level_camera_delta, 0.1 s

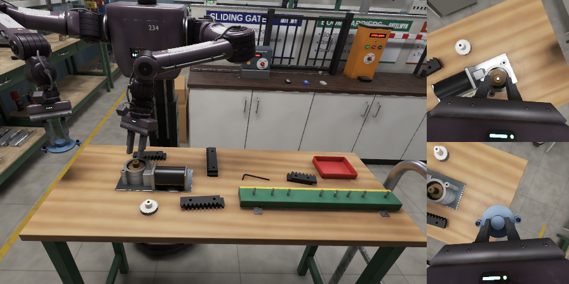R -471 445 671, 15 95 -28, -89 1 -45, 31. L -235 478 667, -16 94 -31, -89 0 47, 35. Base. Camera 587, 2 54 84, 100 -5 0

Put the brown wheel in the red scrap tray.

R500500500500500500469 L500509501 B500500500
